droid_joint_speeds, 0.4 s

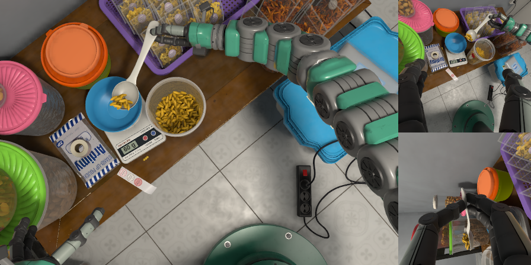R joints 6 37 -1 5 100 20 40, 912 18 290, 52 83 -21, 1 -25 -97, 0, tips 0 -5 143, 12 8 147, -12 10 148. L joints 28 9 24 34 -2 0 31, 565 312 497, 56 -33 -76, -18 -94 28, 126, tips 0 75 145, 12 -74 147, -12 -74 147. Camera 558 45 1117, 10 -3 -99, -39 -92 0

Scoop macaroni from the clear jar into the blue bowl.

[-0.21, -0.02, -0.02, -0.02, 0.01, -0.18, -0.46, 1.00, 0.000, 0.000, 0.000, 0.000, 0.000, 0.000, 0.000, 0.000, 0.000, 0.00, 0.00, 0.00, 0.00, 0.00, 0.00, 0.00, 0.00, 0.000, 0.000, 0.000, 0.000, 0.000, 0.000, 0.000, 0.000, 0.000]
